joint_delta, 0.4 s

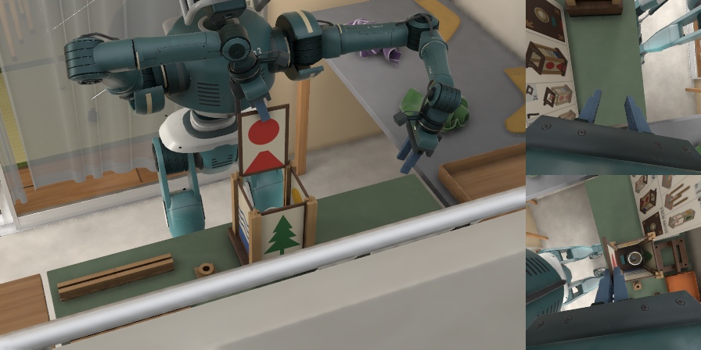R joints 135 27 -97 108 -45 73 -8, 324 5 393, 1 31 -95, 100 -4 0, 4. L joints 104 79 -103 103 -68 89 -86, 384 361 188, -12 -32 -94, -94 34 0, 42. Torso joints 375. Base. Camera 1559 -474 1378, -70 27 -66, 36 93 0

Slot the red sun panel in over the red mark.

R469504474551454446520496 B500500500
